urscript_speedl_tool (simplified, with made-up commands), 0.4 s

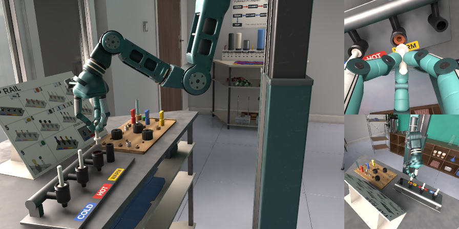R -232 277 825, 0 100 1, 87 -1 49, 4, tips 0 -9 152, 10 6 152, -10 5 152. Base. Camera 439, -1 29 96, 100 3 0

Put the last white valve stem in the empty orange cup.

speedl(in_tool([-0.007, -0.008, 0.009, 0.00, 0.00, 0.02]), a=5)
rq_move(255)
set_thumb([0.000, 0.000, 0.000])
set_index([0.000, 0.000, 0.000])
set_middle([0.000, 0.000, 0.000])
set_base([0.000, 0.000, 0.000])
